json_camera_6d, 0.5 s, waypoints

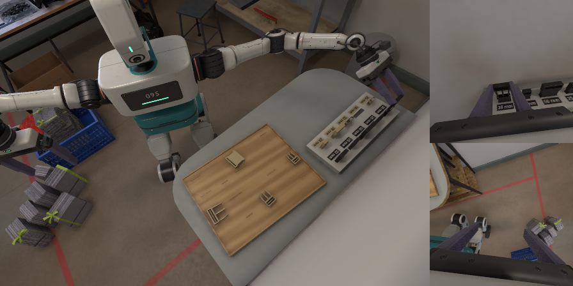R -520 74 718, 11 49 87, -97 25 -2, 128. L 682 -174 848, 61 79 5, -76 60 -24, 45. Base. Camera 833, -11 -49 -87
{"right": {"position": [-0.520, 0.074, 0.718], "rotation": [0.228, 0.836, -0.500, -0.968, 0.252, -0.020], "gripper": 0.128}, "left": {"position": [0.682, -0.174, 0.848], "rotation": [0.217, -0.112, -0.970, -0.759, 0.605, -0.240], "gripper": 0.045}, "base": [0.000, 0.000, 0.000]}

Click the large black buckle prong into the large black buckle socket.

{"right": {"position": [-0.520, 0.074, 0.718], "rotation": [0.228, 0.836, -0.500, -0.968, 0.252, -0.020], "gripper": 0.128}, "left": {"position": [0.683, -0.169, 0.856], "rotation": [0.217, -0.112, -0.970, -0.760, 0.605, -0.240], "gripper": 0.035}, "base": [0.000, 0.000, 0.000]}
